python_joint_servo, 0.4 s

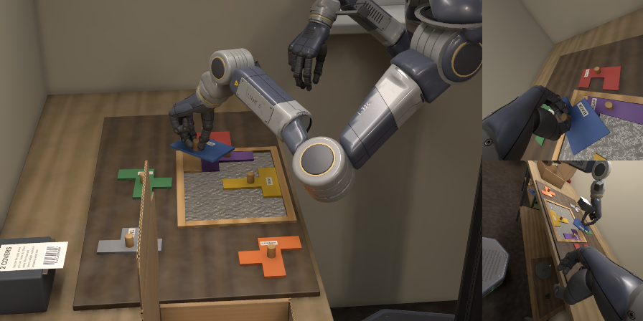R joints 90 35 -68 122 74 -103 -42, 333 -239 934, 0 1 -100, 49 87 0, 28, tips 15 26 124, 24 68 126, 6 68 126, -10 40 66, -21 39 60. L joints 31 56 -69 88 44 -70 14, 562 64 908, 1 0 -100, -85 53 -1, 8, tips 16 -33 124, 23 -58 125, 6 -55 125, -10 -41 57, -22 -41 52. Torso joints 575. Base. Camera 270 1472 1650, 12 -87 -48, -99 -13 0
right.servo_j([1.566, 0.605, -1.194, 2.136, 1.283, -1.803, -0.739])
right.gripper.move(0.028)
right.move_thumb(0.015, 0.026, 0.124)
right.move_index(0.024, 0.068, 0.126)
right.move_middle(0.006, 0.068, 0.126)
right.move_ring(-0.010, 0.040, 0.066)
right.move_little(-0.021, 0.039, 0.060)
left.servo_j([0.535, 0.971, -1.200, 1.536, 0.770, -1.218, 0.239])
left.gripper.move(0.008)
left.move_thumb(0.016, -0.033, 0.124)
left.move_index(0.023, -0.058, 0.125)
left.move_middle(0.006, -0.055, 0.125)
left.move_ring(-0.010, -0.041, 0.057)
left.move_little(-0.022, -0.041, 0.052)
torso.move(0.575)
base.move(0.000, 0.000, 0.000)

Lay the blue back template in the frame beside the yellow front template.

right.servo_j([1.567, 0.603, -1.197, 2.134, 1.279, -1.801, -0.741])
right.move_thumb(0.016, 0.026, 0.124)
left.servo_j([0.896, 0.900, -1.255, 1.715, 1.164, -1.311, -0.415])
left.gripper.move(0.000)
left.move_thumb(0.015, -0.043, 0.121)
left.move_index(0.023, -0.054, 0.124)
left.move_middle(0.006, -0.051, 0.123)
left.move_ring(-0.011, -0.042, 0.056)
left.move_little(-0.021, -0.041, 0.051)
torso.move(0.576)
